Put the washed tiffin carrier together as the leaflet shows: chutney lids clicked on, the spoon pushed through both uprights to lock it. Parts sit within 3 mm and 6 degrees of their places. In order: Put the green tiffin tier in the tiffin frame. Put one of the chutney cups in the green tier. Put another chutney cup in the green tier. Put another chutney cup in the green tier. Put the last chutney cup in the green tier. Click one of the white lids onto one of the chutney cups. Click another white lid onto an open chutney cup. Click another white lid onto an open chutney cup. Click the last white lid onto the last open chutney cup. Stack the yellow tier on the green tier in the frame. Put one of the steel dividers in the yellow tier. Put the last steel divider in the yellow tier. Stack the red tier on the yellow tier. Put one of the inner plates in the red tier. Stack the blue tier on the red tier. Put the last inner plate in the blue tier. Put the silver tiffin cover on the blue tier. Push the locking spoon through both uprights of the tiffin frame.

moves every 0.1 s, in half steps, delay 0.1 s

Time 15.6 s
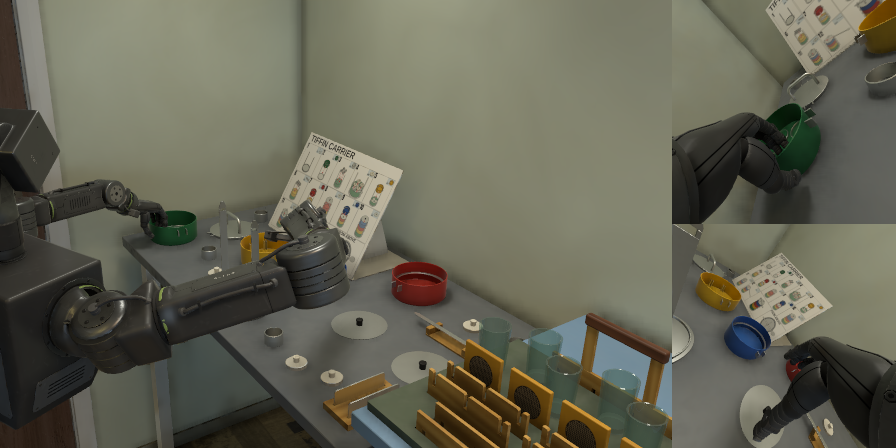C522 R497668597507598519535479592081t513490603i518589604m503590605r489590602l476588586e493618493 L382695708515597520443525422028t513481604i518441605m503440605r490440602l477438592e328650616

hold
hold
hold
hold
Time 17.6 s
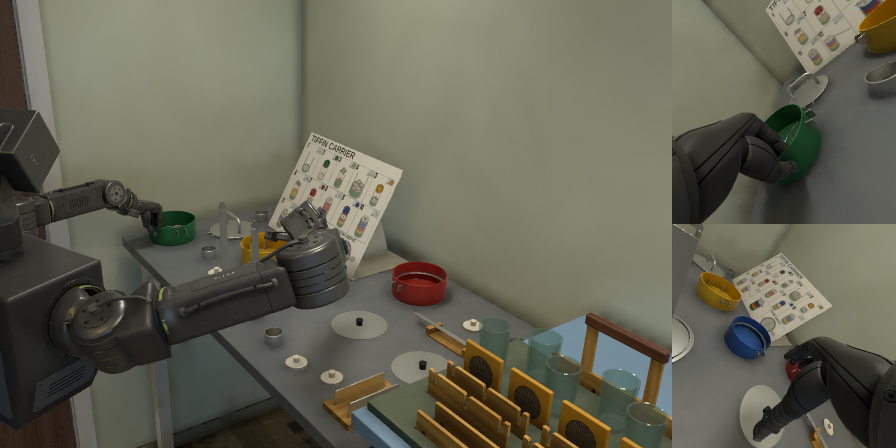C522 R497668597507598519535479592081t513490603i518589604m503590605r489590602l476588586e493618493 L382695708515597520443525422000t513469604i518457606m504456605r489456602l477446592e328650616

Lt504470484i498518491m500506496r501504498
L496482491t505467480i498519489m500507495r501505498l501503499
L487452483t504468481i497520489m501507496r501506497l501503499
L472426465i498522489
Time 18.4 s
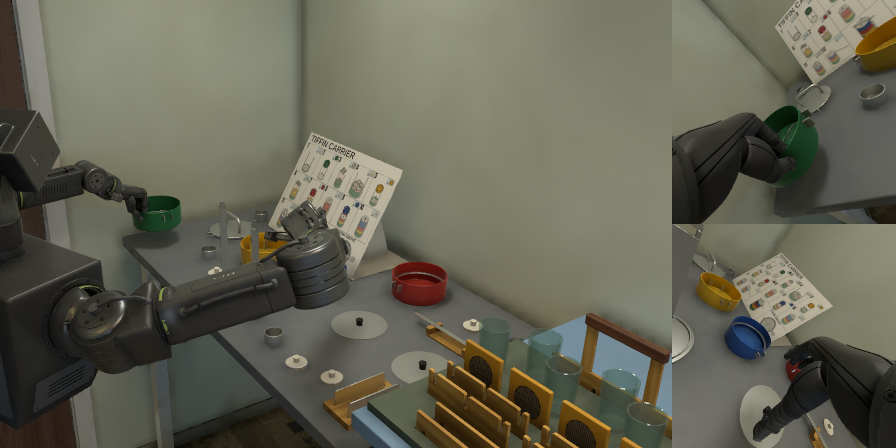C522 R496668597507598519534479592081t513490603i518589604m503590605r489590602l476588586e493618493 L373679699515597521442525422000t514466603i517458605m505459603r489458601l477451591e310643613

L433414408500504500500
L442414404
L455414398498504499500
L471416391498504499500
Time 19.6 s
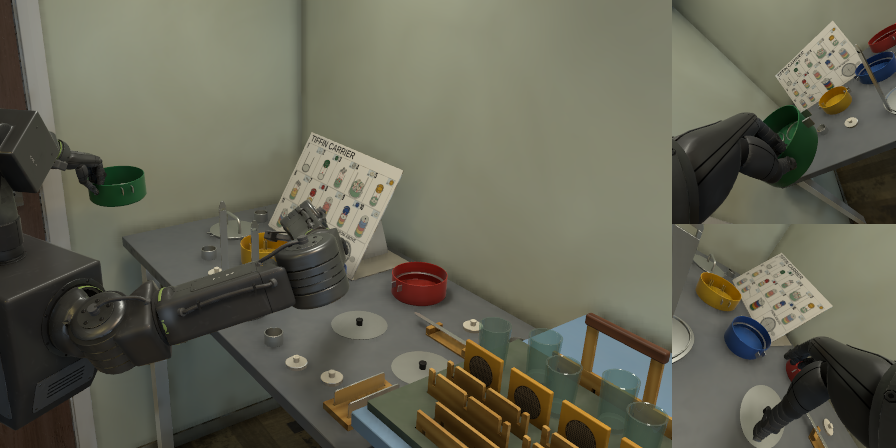C522 R496668598507598519535479592081t513490603i518589604m503590605r489590602l476588586e493618493 L367641643517596521439527425000t514466603i517458605m505459603r489458601l477451591e278635595

L555444381
L559446382500504500500e547446530
L569452385498506499500e554428527
L579460391e566408522
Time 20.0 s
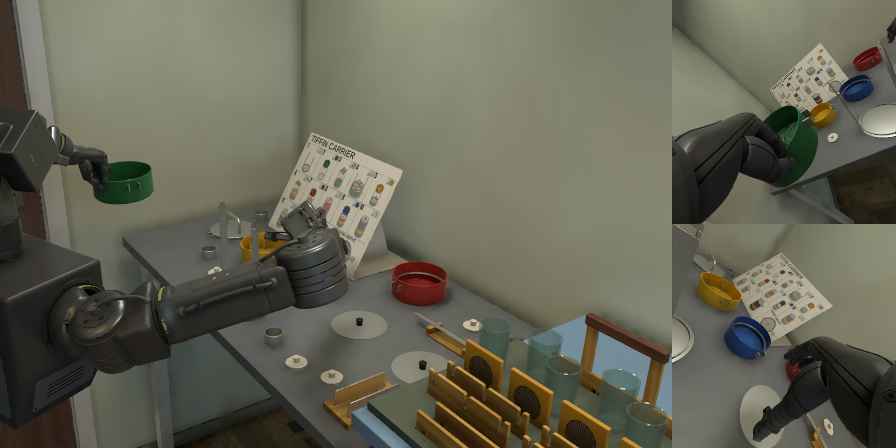C522 R496668597507598519535479592081t513490603i518589604m503590605r489590602l476588586e493618493 L377632623517596521438528427000t514466603i517458605m505459603r489458601l477451591e284628599

L591470398500504500500e578396517
L602482411503504499500t502469482m499505498l500501500e593388507
L615496425503504499500e603386497
L621510443501504498500e610388485
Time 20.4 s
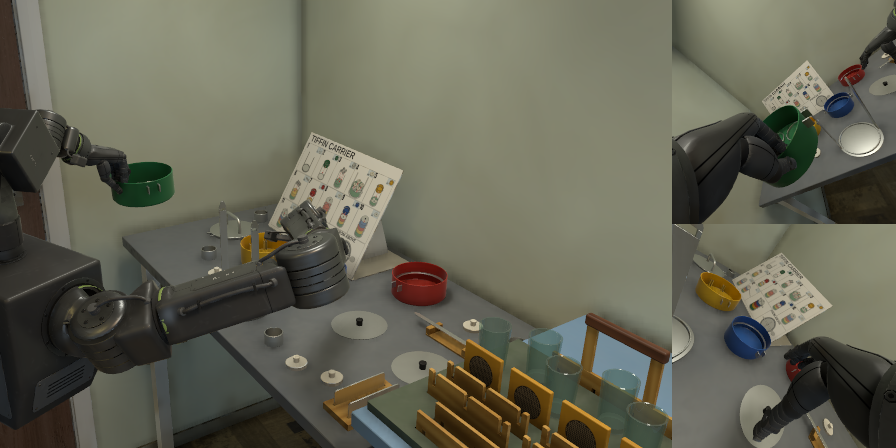C522 R497668597507598519535479592081t513490603i518589604m503590605r489590602l476588586e493618493 L394628606518596521436528428000t514466603i517458605m504459603r489458601l477451591e297611602

L626524458e618396476
L626532474501504498500e622420476
L625540487e627452488
L611538495502504497500e615482497
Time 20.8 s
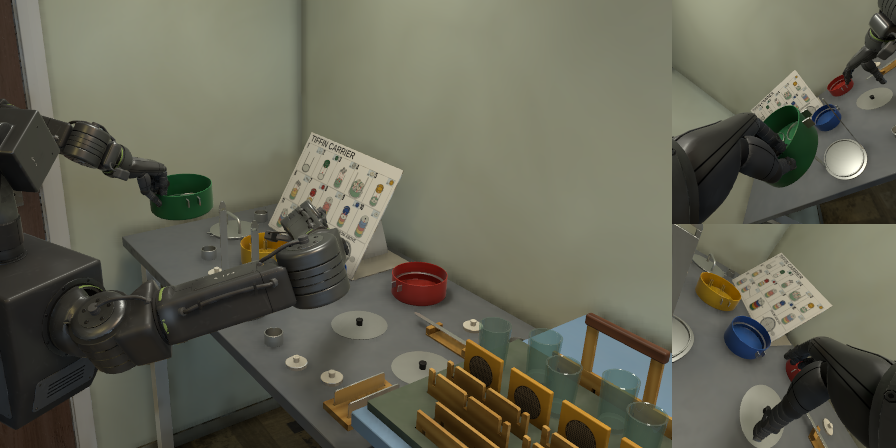C522 R497668597507598519535479592081t513490603i518589604m503590605r489590602l476588586e493618493 L416632600518596521435527429000t514466603i517458605m504459604r489458601l477452591e318592599

L587532497
L557520498
L526510499
hold
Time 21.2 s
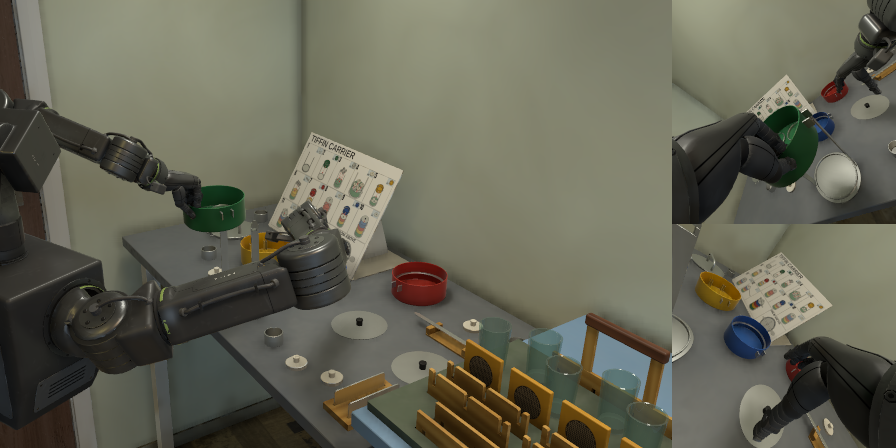C522 R497668597507598519535479592081t513490603i518589604m503590605r489590602l476588586e493618493 L431638599519596521434528430000t514466603i517458605m504459604r489458601l477452591e335590598

hold
hold
hold
hold
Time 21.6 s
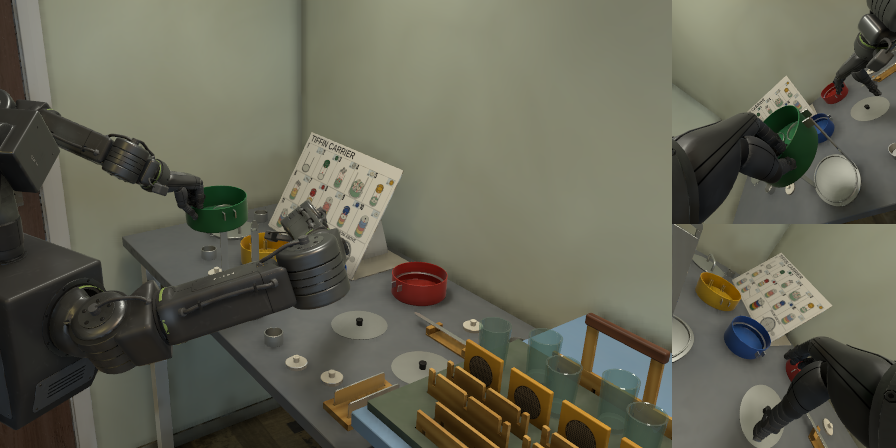C522 R497668597507598519535479592081t513490603i518589604m503590605r489590602l476588586e493618493 L431638599519596521434529430000t514466603i517458605m504459604r489458601l477452591e336590599

hold
L497498501
hold
hold
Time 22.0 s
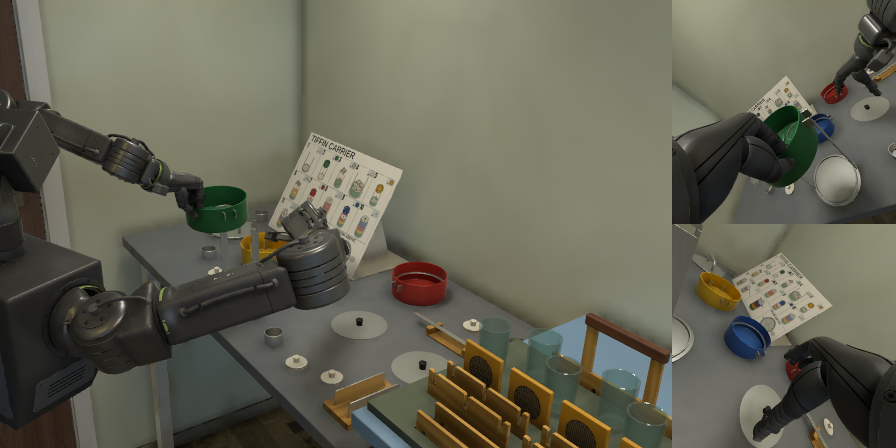C522 R497668597507598519535479592081t513490603i518589604m503590605r489590602l476588586e493618493 L431638600520596521434529430000t514466603i517458605m504459604r489458601l477452591e336590599

hold
L513500514499490502500
L528502528495482504500
L548504541492482507500t501469482l500501500
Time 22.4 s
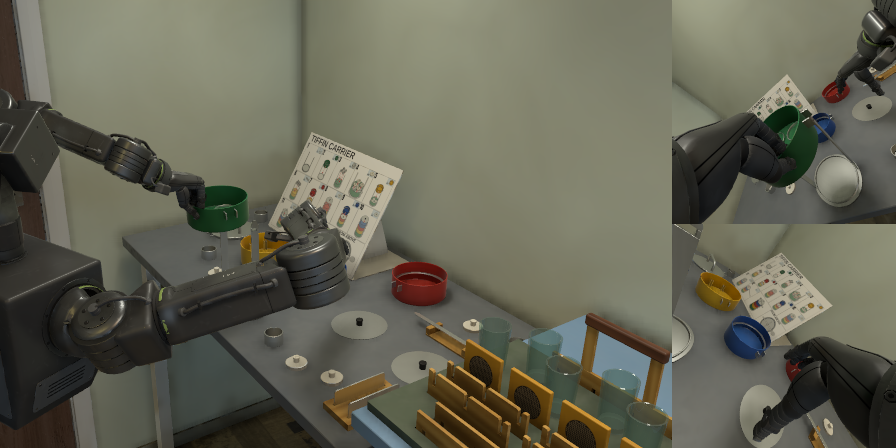C522 R497668597507598519535479592081t513490603i518589604m503590605r489590602l476588586e493618493 L432638601518596521436528428000t514466603i517458605m504459604r489458601l477452591e337590599

L553506544494486506500e561510498
L545518538495492504500e551514500
L530534524
L515556511499500502500
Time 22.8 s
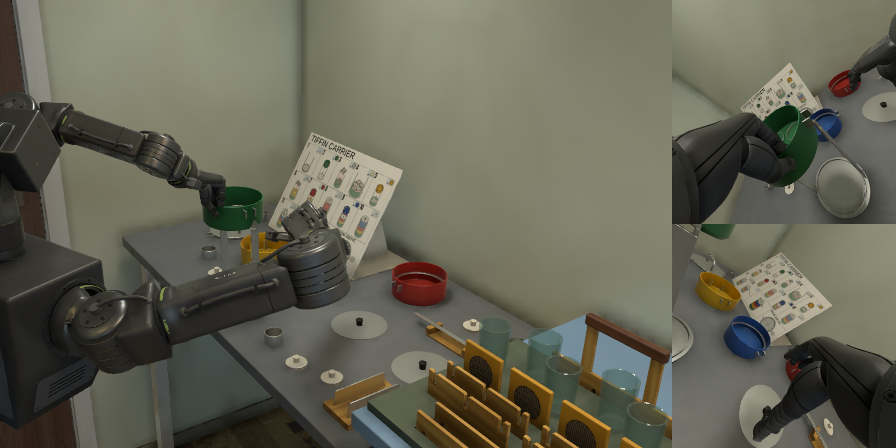C522 R497668597507598519535479592081t513490603i518589604m503590605r489590602l476588586e493618493 L441641608513598517441521422000t513466603i517458605m504459604r489458601l477452591e347592599

L504574505
L499594502e524536518
L497610501499500502500e527542520
L498618499e532550521
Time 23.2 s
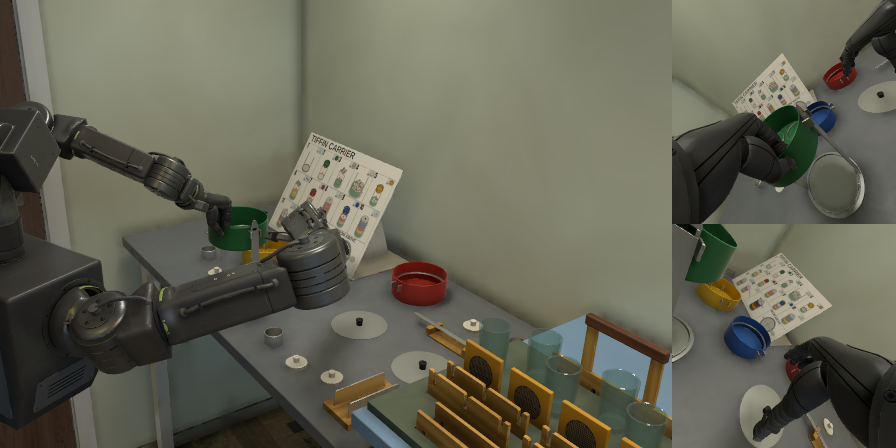C522 R497668597507598519535479592081t513490603i518589604m503590605r489590602l476588586e493618493 L443655609512598517441521422000t513466603i517458605m504459604r489458601l477452591e351597601

L498622499499500502500e534558522
L497622498499500502500e535562520
L497616498499500502500e534562517
L497596498499500502500e530554513
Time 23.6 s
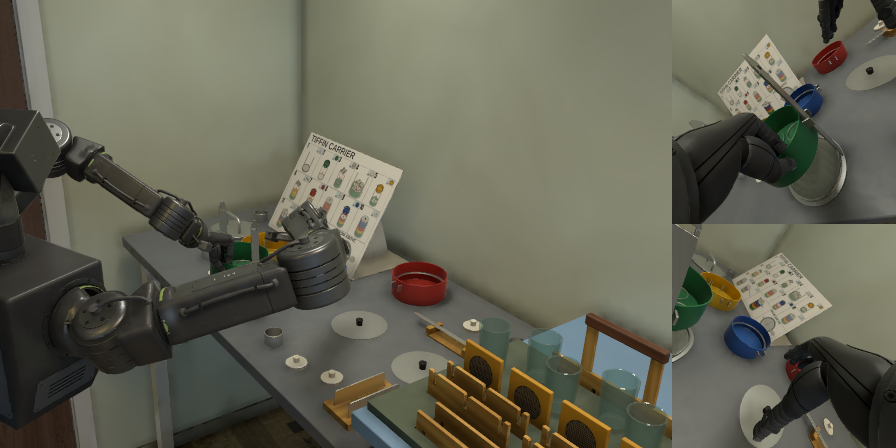C522 R497668597507598519535479592081t513490603i518589604m503590605r489590602l476588586e493618493 L443677610510598516441518422000t513466603i517458605m504459604r489458601l477452591e357606604

L497572498499500502500e523544509
L497546498e515530506
L497528498e510520503
L499516497502500497500
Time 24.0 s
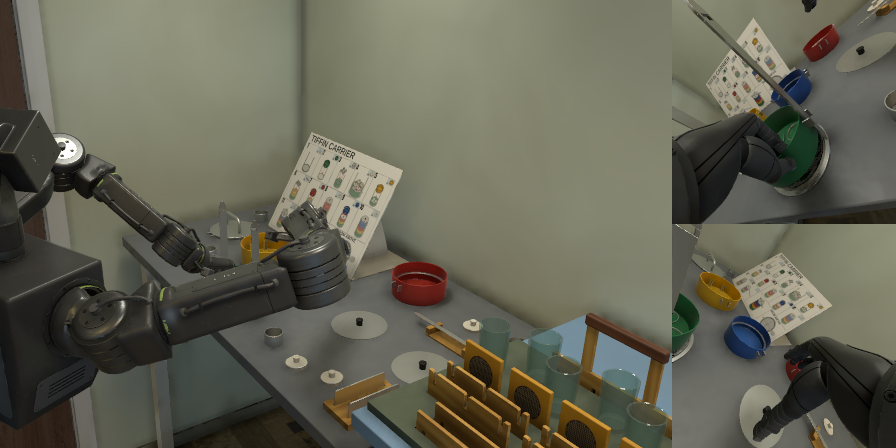C522 R497668597507598519535479592081t513490603i518589604m503590605r489590602l476588586e493618493 L443690609508599515440517421000t513466603i517458605m504459604r489458601l477452591e361614606

L499512497503500495500
L497508501503500495500
L495506501505500496500
L495504501505500496500t501470483i498523487l500501500
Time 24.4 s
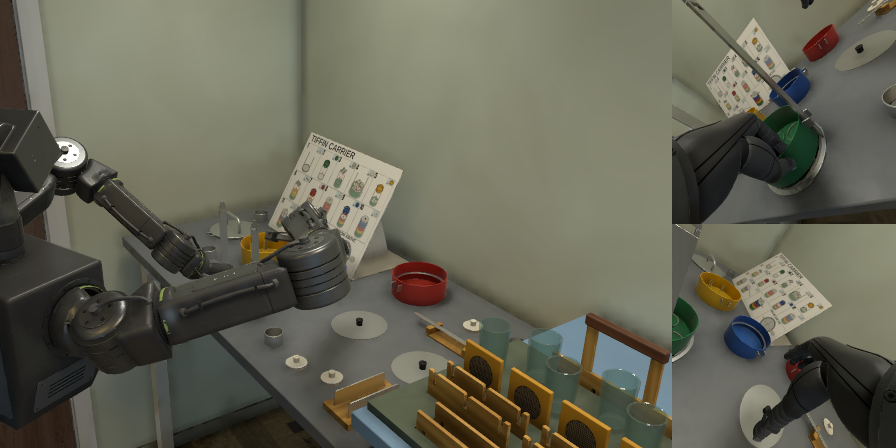C522 R497668597507598519535479592081t513490603i518589604m503590605r489590602l476588586e493618493 L443692609511598516441519422000t513466603i517458605m504459604r489458601l477452591e362617607

L497504498505500496500
L498504499503500495500
L497506498
L497502498502500497500
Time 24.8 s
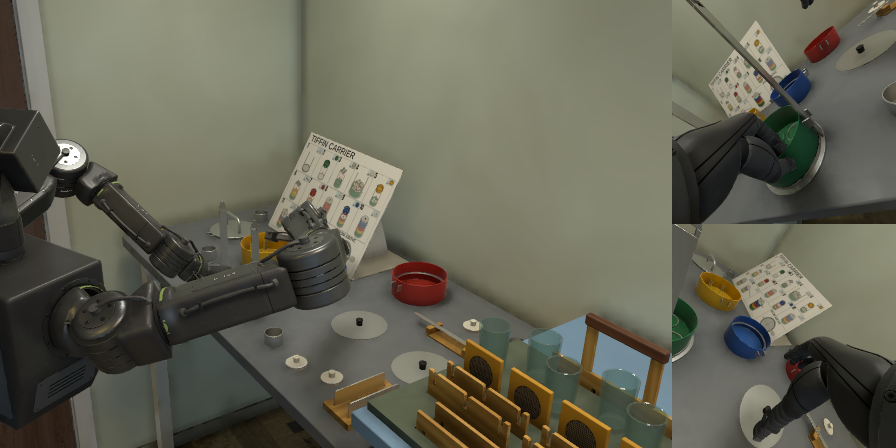C522 R497668597507598519535479592081t513490603i518589604m503590605r489590602l476588586e493618493 L443693610513598518441522422000t513466603i517458605m504459604r489458601l477453592e362618607

L497500498
hold
hold
L498500499t500477488i498517491m500504498r501503499l500501500
